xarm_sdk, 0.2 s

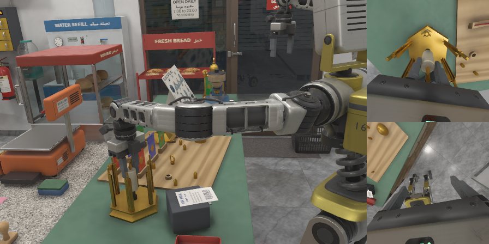R 389 -217 416, 0 0 -100, 0 -100 0, 110. L 434 525 129, -1 0 -100, 14 -99 0, 33. Base. Camera -345 942 603, 72 -60 -34, -65 -76 -5
right.set_servo_cartesian([388.8, -217.0, 416.2, -179.9, 0.0, 0.0])
right.set_gripper_position(850)
left.set_servo_cartesian([434.5, 524.6, 128.9, 179.9, 0.5, 8.2])
left.set_gripper_position(254)
base.move(0.0, 0.0, 0.0)

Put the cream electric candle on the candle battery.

right.set_servo_cartesian([388.9, -217.1, 416.2, -179.9, 0.0, -0.1])
left.set_servo_cartesian([434.3, 524.6, 113.4, 179.9, 0.4, 8.2])
left.set_gripper_position(152)
